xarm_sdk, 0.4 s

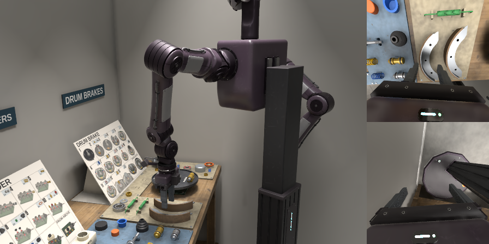R 25 -233 727, 0 -1 -100, -71 71 -1, 110. L 124 416 932, 0 0 -100, 35 -94 0, 48. Base. Camera -675 1167 1502, 67 -71 -24, -73 -68 -2
right.set_servo_cartesian([25.4, -232.5, 726.9, -179.5, -0.4, -135.1])
right.set_gripper_position(850)
left.set_servo_cartesian([123.7, 416.2, 932.3, 180.0, 0.0, 20.6])
left.set_gripper_position(375)
base.move(0.0, 0.0, 0.0)

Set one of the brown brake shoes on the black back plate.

right.set_servo_cartesian([25.5, -232.6, 726.8, -179.6, -0.4, -135.1])
left.set_servo_cartesian([118.8, 426.7, 915.8, 180.4, -0.2, 28.5])
base.move(-0.1, 0.0, 0.0)
